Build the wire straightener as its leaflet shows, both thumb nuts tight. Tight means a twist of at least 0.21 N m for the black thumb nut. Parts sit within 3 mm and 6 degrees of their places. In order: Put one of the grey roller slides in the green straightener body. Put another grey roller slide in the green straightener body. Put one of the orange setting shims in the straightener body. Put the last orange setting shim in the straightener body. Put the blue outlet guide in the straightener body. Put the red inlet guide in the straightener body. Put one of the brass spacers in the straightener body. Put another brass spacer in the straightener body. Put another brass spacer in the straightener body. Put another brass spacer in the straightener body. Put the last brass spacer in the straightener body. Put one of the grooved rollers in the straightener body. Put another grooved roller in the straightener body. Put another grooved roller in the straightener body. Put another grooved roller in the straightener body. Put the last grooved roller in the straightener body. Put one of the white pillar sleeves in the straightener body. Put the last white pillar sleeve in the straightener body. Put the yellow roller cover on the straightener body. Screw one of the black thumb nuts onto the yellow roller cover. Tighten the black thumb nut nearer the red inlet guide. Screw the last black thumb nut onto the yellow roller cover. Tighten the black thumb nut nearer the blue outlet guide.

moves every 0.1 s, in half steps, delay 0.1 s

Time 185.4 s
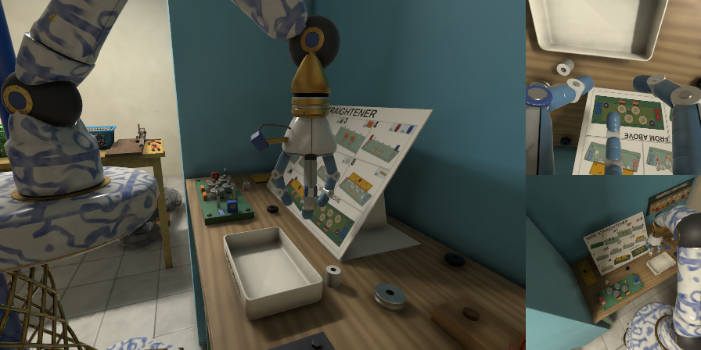C517 R523545346499600500507500600052t500466646i529517647m471517647e458441362

R579500409498496498500
R574504414498496498500
R562520429498496498500
R547538447
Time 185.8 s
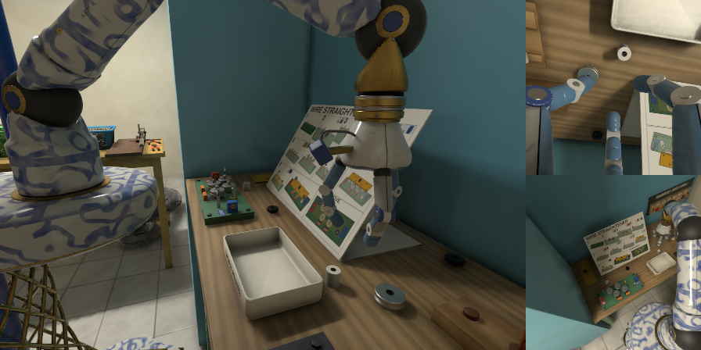C517 R539545326499600501503499600052t500466646i529517647m471517647e469457351

R529546470498498498500
R512544490
R502526500
hold
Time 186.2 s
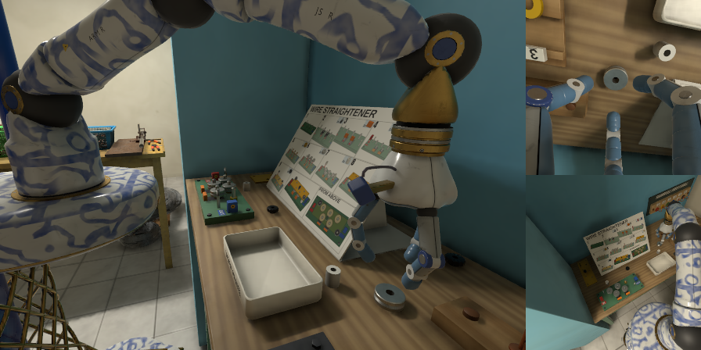C517 R544554320499600500502500600052t500466646i529517647m471517647e473465348

R502500502500500500500
hold
hold
R500516502
